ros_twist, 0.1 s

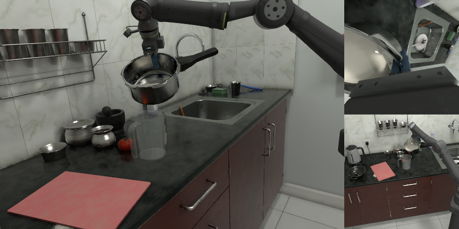R 691 -356 450, -14 -45 -88, -26 -85 47, 3. Camera 769 630 528, -12 -95 -28, -99 15 -8

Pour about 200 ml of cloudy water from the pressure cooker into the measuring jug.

twist: {linear: {x: 0.000, y: 0.000, z: 0.000}, angular: {x: 0.00, y: 0.00, z: 0.00}}
gripper: {position: 0.000}
